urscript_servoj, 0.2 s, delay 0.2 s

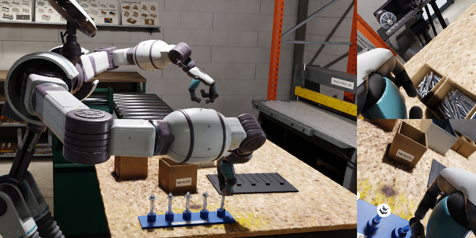R joints 100 65 -83 93 121 -76 -75, 651 -347 82, 0 0 -100, -13 99 0, 0, tips 25 43 133, 27 71 135, 9 54 81. L joints 129 84 -99 122 73 -68 41, 616 423 222, 0 0 -100, -100 0 0, 8, tips 24 -38 133, 26 -79 136, 9 -54 93. Torso joints 496. Base. Camera 482 -1726 615, 1 98 -21, 100 0 4
servoj([1.7443, 1.1423, -1.4435, 1.6302, 2.1084, -1.3296, -1.3017]) # right
rq_move(255) # right
set_thumb([0.025, 0.043, 0.133]) # right
set_index([0.027, 0.071, 0.135]) # right
set_middle([0.009, 0.054, 0.081]) # right
servoj([2.2570, 1.4733, -1.7266, 2.1283, 1.2769, -1.1869, 0.7161]) # left
rq_move(238) # left
set_thumb([0.024, -0.038, 0.133]) # left
set_index([0.026, -0.079, 0.136]) # left
set_middle([0.009, -0.054, 0.093]) # left
set_torso([0.496])
set_base([0.000, 0.000, 0.0000])

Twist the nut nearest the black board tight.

servoj([1.7320, 1.1926, -1.4367, 1.6923, 2.0605, -1.1945, -1.1073]) # right
set_thumb([0.025, 0.046, 0.132]) # right
set_index([0.028, 0.068, 0.134]) # right
set_middle([0.009, 0.055, 0.082]) # right
servoj([2.2565, 1.4719, -1.7270, 2.1269, 1.2766, -1.1868, 0.7160]) # left
rq_move(239) # left
set_middle([0.009, -0.054, 0.092]) # left
set_base([0.000, 0.000, 0.0002])
